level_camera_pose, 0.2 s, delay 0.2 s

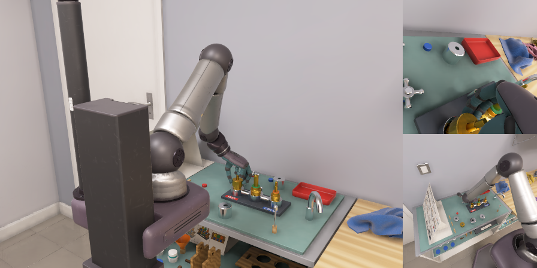R 138 641 1342, 0 100 1, 100 0 -5, 33, tips 17 22 124, 24 70 125, 5 70 125, -10 43 56, -22 42 51. Base. Camera 724, 0 32 95, 100 1 0
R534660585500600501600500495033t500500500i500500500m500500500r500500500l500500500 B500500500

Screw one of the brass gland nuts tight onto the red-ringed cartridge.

R534660586500600500548500412019t502534488i498484496m500484494
